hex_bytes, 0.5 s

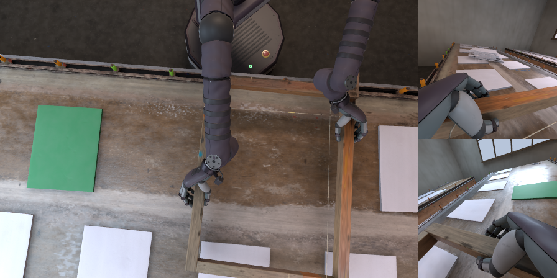R -52 1140 -68, 9 66 -75, -99 10 -3, 33, tips 14 20 140, 21 67 140, 4 68 141, -13 67 136, -28 64 120. L 487 1144 161, 0 71 -71, -99 10 11, 32, tips 15 -18 139, 20 -65 140, 3 -64 140, -13 -64 136, -28 -63 120. Camera 2051, -1 99 14, 100 1 0

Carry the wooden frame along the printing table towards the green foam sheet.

821DDC716800800800D8380C8087F78008008008067F37F7800800800800800800894DE37A7800800800D93800800800800800800800800800800800800800800800
